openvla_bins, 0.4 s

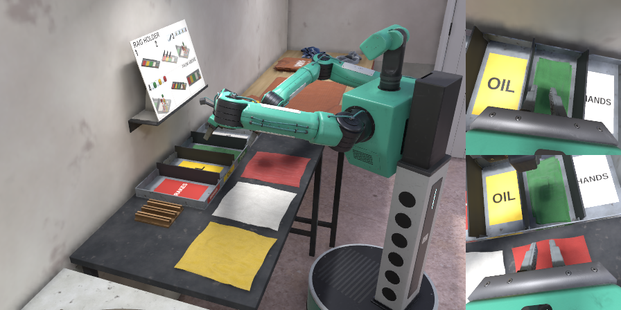R 78 -61 1812, -39 72 57, 36 -45 82, 26. L -111 -88 1878, -43 70 57, 35 -45 82, 26. Base. Camera 922, -3 -88 -47

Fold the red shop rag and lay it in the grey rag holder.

145 133 124 128 128 128 143 145 133 124 128 128 128 143 128 128 128
